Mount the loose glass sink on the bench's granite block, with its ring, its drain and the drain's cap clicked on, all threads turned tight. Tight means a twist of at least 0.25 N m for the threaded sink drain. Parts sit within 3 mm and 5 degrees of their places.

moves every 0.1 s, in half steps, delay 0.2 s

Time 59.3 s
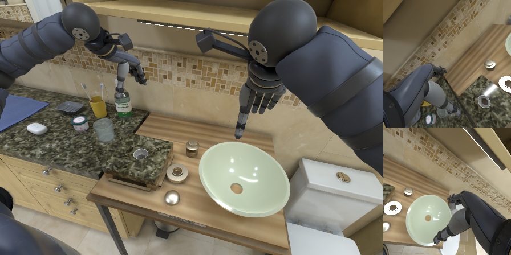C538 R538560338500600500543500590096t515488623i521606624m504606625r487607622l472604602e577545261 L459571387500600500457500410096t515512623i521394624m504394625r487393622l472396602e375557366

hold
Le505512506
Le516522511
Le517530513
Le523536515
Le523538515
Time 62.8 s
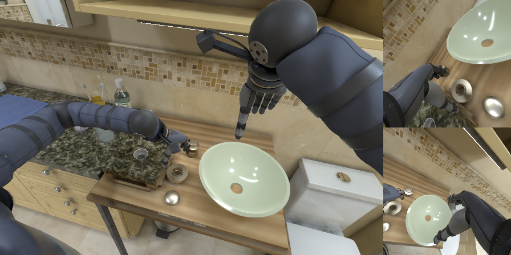C538 R538560338500600500543500590096t515488623i521606624m504606625r487607622l472604602e577545261 L498623363499600500431499427093t515507624i521399625m504399625r488398622l472399604e407593373

hold
L500500500
hold
L500502500
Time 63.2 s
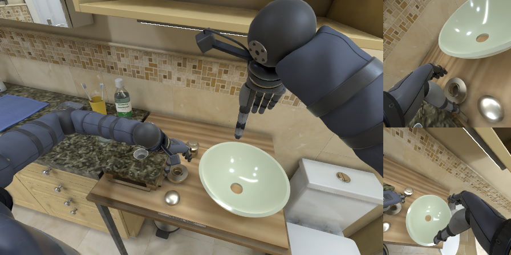C538 R538560338500600500543500590096t515488623i521606624m504606625r487607622l472604602e577545261 L499633362500600500428500430093t515507624i521399625m504399625r488398622l472399604e406597372

L499516502
L499530502
L500534500
L500532500
L500530500
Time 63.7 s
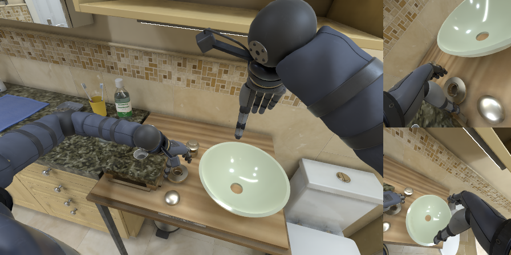C538 R538560338500600500543500590096t515488623i521606624m504606625r487607622l472604602e577545261 L499636362500600500429500430093t515507624i521399625m504399625r488398622l472399604e406599372

L498526499
L498516499
hold
L500500500
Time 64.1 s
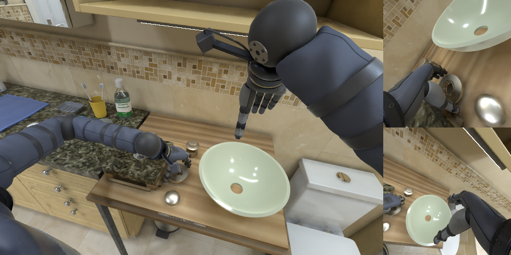C538 R538560338500600500543500590096t515488623i521606624m504606625r487607622l472604602e577545261 L499643362500600500429500430093t515507624i521399625m504399625r488398622l472399604e405603371

hold
Lt500496500i500505500m500504500r500504500l500503501
Lt500495500m500505500r500505500l500504502
Lt500495500i500505500m500505500r500505500l500502501
Lt500496500i500505500m500505500r500505500
Lt500495500i500500501m500505500r500505500l500502501
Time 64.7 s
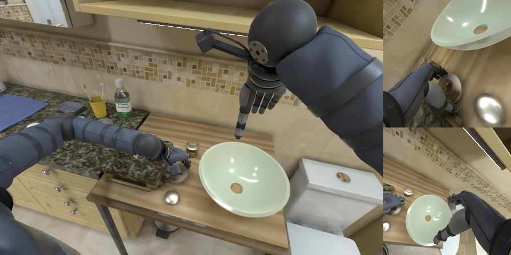C538 R538560338500600500543500590096t515488623i521606624m504606625r487607622l472604602e577545261 L499644362500600500429500430088t515505625i521403625m504401625r488401622l472401605e405603371

Lt500495500i500499500m500505500r500505500
Lt500492501i500506500m500502500r500505500l501506502
Lt501474500i499516500m500507500l501506502
Lt502457495i499524500m500512499
